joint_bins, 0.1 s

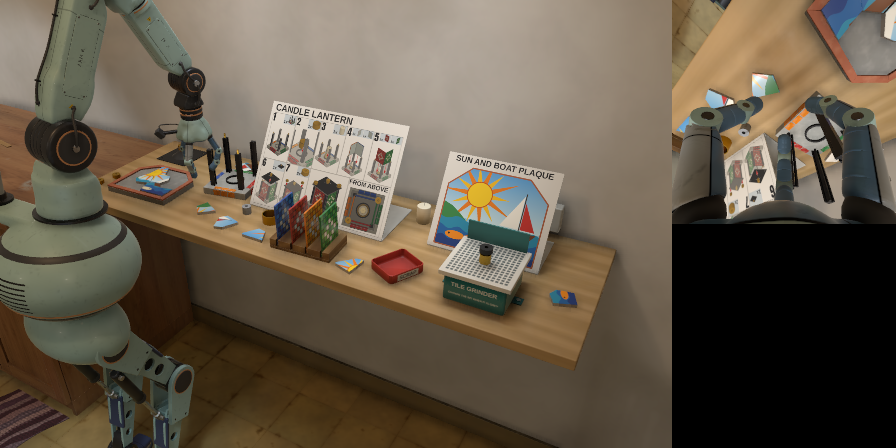R joints 13 12 132 5 28 -34, 327 -79 117, 1 1 -100, 96 29 1, 55, tips 0 -36 147, 31 18 146, -31 18 146. Torso joints 285. Base. Camera -874 -1161 848, 76 41 -51, 47 -88 -2

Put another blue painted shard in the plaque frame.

133 137 132 133 115 89 101 128 128 128 128 128 128 128 128 128 128 128 128 128
